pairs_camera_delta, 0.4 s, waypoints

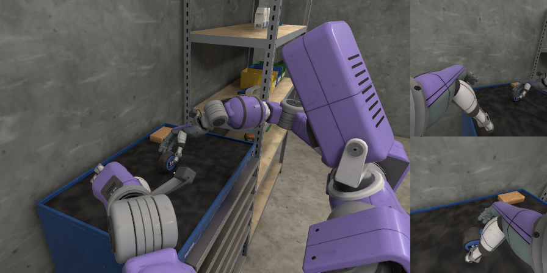R -127 62 955, -47 88 -1, -58 -29 76, 86, tips 15 -4 124, 21 98 126, 4 97 125, -12 97 121. L -137 98 536, 7 30 95, 82 53 -23, 96, tips 15 12 123, 21 -106 124, 4 -106 125, -13 -107 122. Camera 1497, 3 -90 -44

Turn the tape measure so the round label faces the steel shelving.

R: position x=+1 y=+4 z=-2 rotation rx=-0.9 ry=+21.9 rz=+11.7 grip=+1 thumb thumb_x=+0 thumb_y=-1 thumb_z=+0 index index_x=+0 index_y=+0 index_z=+0 middle middle_x=+0 middle_y=+0 middle_z=+0 ring ring_x=+0 ring_y=+0 ring_z=+0 | L: position x=+0 y=+0 z=+0
